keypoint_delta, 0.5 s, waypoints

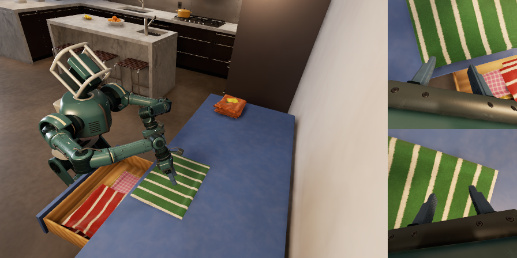R -14 833 766, 42 89 -18, 5 -22 -97, 64. L -109 832 982, 38 88 -27, -75 13 -64, 64. Base. Camera 1761, 6 57 82, 100 -10 0

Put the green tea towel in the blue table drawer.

R581532529516492510445526508 L497530388515503506457523561 B500500500
